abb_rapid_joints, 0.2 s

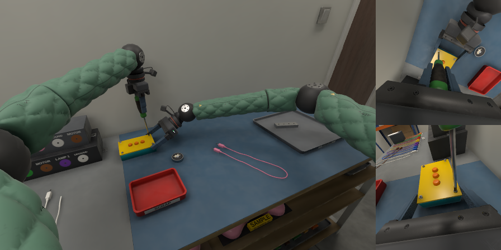R joints 93 34 -102 86 -33 33 -64, 911 25 33, 13 87 -47, 99 -15 0, 100. L joints 103 18 -91 67 99 -97 -37, 949 29 179, 1 0 -100, -100 -7 -1, 29. Torso joints 456. Base. Camera 267 210 487, 74 -44 -51, -53 -85 -4
T_ROB_R: MoveAbsJ [93.4,34.3,-102.0,86.2,-33.3,33.3,-63.7], vmax, fine, tool0;
T_ROB_R: g_MoveTo 99.7;
T_ROB_L: MoveAbsJ [103.1,18.5,-90.9,66.8,99.5,-97.0,-37.1], vmax, fine, tool0;
T_ROB_L: g_MoveTo 29.2;
Set_torso [455.6];
Set_base [0.0,0.0,0.0];

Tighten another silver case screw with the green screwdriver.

T_ROB_R: MoveAbsJ [93.5,34.3,-102.1,86.2,-33.4,33.3,-63.6], vmax, fine, tool0;
T_ROB_R: g_MoveTo 88.0;
T_ROB_L: MoveAbsJ [103.0,18.3,-90.9,66.5,99.4,-97.6,-39.8], vmax, fine, tool0;
T_ROB_L: g_MoveTo 10.4;
